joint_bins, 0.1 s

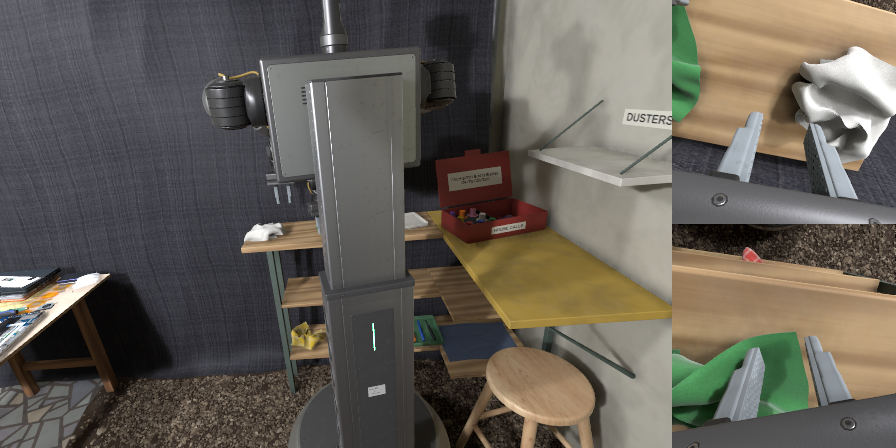R joints 76 -9 -121 73 -59 -5 -16, 456 21 30, -1 0 -100, -18 98 0, 36. L joints 96 14 -128 86 -54 8 -27, 558 168 146, 0 0 -100, 17 98 0, 37. Torso joints 835. Base. Camera -844 165 548, 92 -14 -36, -18 -98 -8

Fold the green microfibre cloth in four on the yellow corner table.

126 128 127 126 129 128 127 84 128 128 128 128 128 128 128 86 128 128 128 128
